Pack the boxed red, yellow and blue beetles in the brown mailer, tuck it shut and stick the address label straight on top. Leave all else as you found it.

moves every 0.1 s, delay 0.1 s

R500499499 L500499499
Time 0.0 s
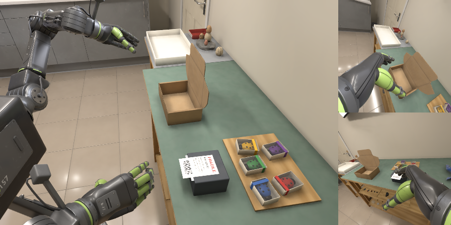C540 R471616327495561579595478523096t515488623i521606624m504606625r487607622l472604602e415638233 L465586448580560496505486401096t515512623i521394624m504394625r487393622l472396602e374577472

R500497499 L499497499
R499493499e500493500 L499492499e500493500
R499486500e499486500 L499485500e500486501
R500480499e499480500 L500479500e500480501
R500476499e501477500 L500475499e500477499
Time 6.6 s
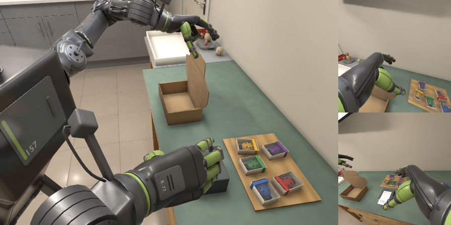C540 R503579314506561579597478510096t515488623i521606624m504606625r487607622l472604602e435602228 L528576421562573471433530432092t515507624i523400625m506399625r490460567l478461560e436567477

L515516487513514499500
L515515486513514499500
L515515486512513499500
L516515485512513499500
L516515484513514499500
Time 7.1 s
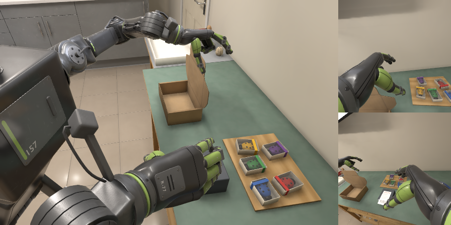C540 R503579314506562579597478510096t515488623i521606624m504606625r487607622l472604602e435602228 L538587414555580475418544463092t515507624i523400625m506399625r490460567l478461560e447587474

L515516483514513499500
L515516482514513499500
L516516481513514499500
L516517482513514499500
L516517481514513499500
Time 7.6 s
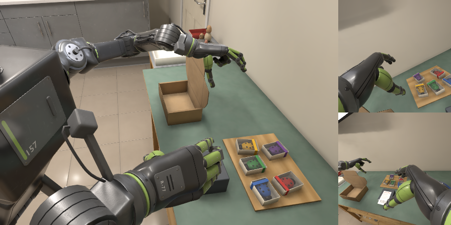C540 R503579314506562579597478510096t515488623i521606624m504606625r487607622l472604602e435602228 L546596406550585482413549493092t515507624i523400625m506399625r490460567l478461560e456597468

L516517480514513499500
L515517478513513499500
L514518477513513499500
L514518476513514500500
L514519476513514500500
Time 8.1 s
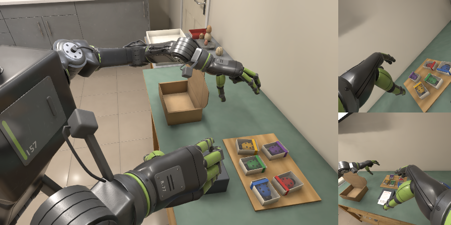C540 R503579314506561579597478510096t515488623i521606624m504606625r487607622l472604602e435601228 L555606394546588492416547527092t515507624i523400625m506399625r490460567l478461560e466603460

L513519475513513499500
L512520474514513499500
L512520473513514500500
L511521471513514500500
L510522470513514500500
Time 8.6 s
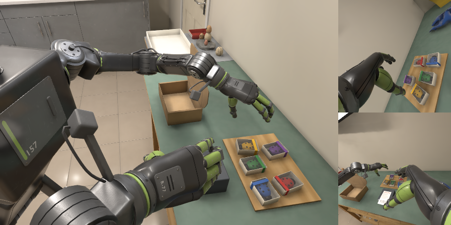C540 R503579314506561579597478510096t515488623i521606624m504606625r487607622l472604602e435601228 L564619379545589503428534561092t515507624i523400625m506399625r490460567l478461560e476607449

L510523470513514500500
L509524469512514500500
L508524467512514499500
L507525466512515499500
L506525466512515500500
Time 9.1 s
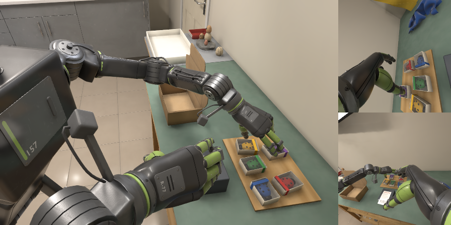C540 R503579314506561579597478510096t515488623i521606624m504606625r487607622l472604602e435601228 L569632364547588511446519582092t515507624i523400625m506399625r490460567l478461560e485608434

L506525466512514500500
L505525467511513499500
L503521471509512499500
L502516477507509499500
L501509486504506499500
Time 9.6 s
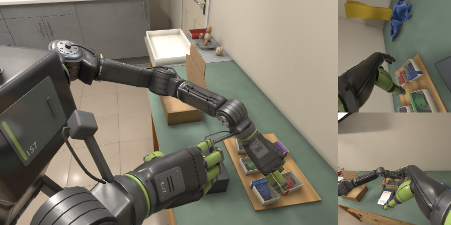C540 R503579314506561579597478510096t515488623i521606624m504606625r487607622l472604602e435601228 L572645348550585517466502594092t515507624i523400625m506399625r490460567l478461560e491608418

L500505493502503500500
hold
hold
hold
hold
hold
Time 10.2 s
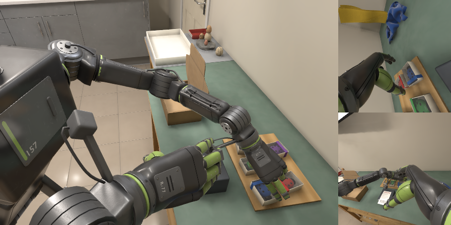C540 R503579314506561579597478510096t515488623i521606624m504606625r487607622l472604602e435601228 L573646346550585517468500595092t515507624i523400625m506399625r490460567l478461560e491608416

hold
L498498501
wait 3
L499504501
L500509502
L500517502
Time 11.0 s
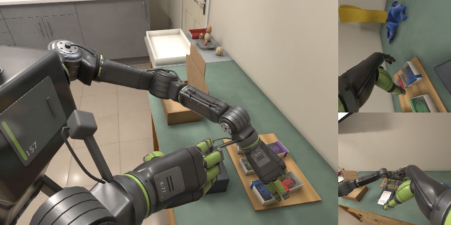C540 R503579314506561579597478510096t515488623i521606624m504606625r487607622l472604602e435601228 L572648346550585517468500595092t515507624i523400625m506399625r490460567l478461560e491609416

L500522502
L500523501
L500521501t500493500i500506500m500506500
L499515500t500487500i500512500m500512500
L498511501t500488500i500511500m500512500
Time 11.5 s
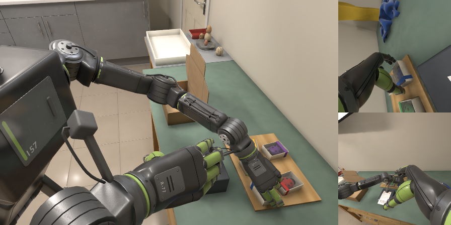C540 R503579314506561579597478510096t515488623i521606624m504606625r487607622l472604602e435601228 L573659347550585517468500595078t515499624i523407626m506406625r490460567l478461560e489614414

L499505501i500505500
L499502501t500495500m500501500r500499499l500500499
Lt501488501i500505501m500504500r500500497l501500498
Lt502481500i500508500m500507499l501499497
Lt502482500r500500497
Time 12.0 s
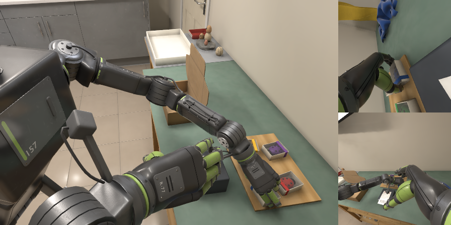C540 R503579314506561579597478510096t515488623i521606624m504606625r487607622l472604602e435601228 L573661347550585517468500595070t514495625i523411626m506410625r490460564l479461558e489614414

Lt502482499i500510500m500509499r500500497l501500497
Lr500500497l500500498
Lr500500497l500500498
L499501501i499509500r500500497l500500498
hold
Lr500499498l500499498
hold
L499500501
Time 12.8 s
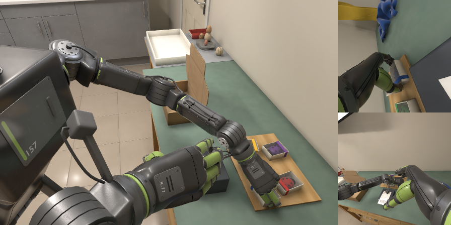C540 R503579314506561579597478510096t515488623i521606624m504606625r487607622l472604602e435601228 L573661347550585517468500595069t514495624i523411625m506411625r491459558l479460552e489614414

L499498501t503482499r499499499l500499499
L499495501
L498487502e503492504
L496479504500499500500t501482499r500499499l500499499
L491473509501497502500
L485470514501494504500
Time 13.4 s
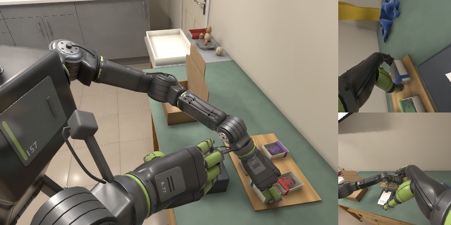C540 R503579314506561579597478510096t515488623i521606624m504606625r487607622l472604602e435601228 L571654348549585519466499594069t517495624i523411625m506411625r490458556l478458551e490611418

L478469522501491505500
L471473528502489506500
L468477532503487506500
L466480534503485506500
L465483536503485505500t499482499r500499499
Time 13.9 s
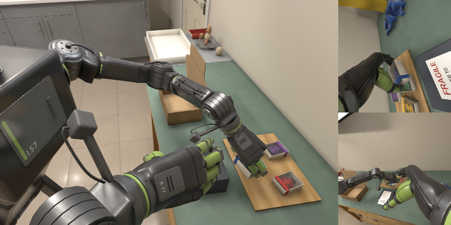C540 R503579314506561579597478510096t515488623i521606624m504606625r487607622l472604602e435601228 L554640365534589532446491583069t517495624i523411625m506411625r490458556l478458551e487607432

L465485537502485505500
L465488538502484504500
L466490539502483503500
L466494540503483502500e485490528
L466496541502484501500e482490528
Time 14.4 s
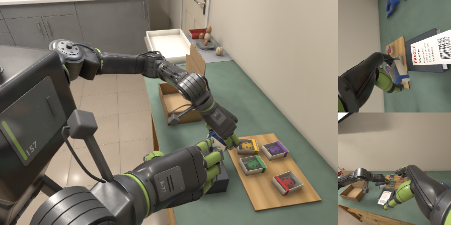C540 R503579314506561579597478510096t515488623i521606624m504606625r487607622l472604602e435601228 L535635386519589542425486564069t516495624i523411625m506411625r490457556l478458551e479603447

L467497542502484500500
L468499543502483500500
L470501544501483499500
L471503545501484499500
L473503546501484499500
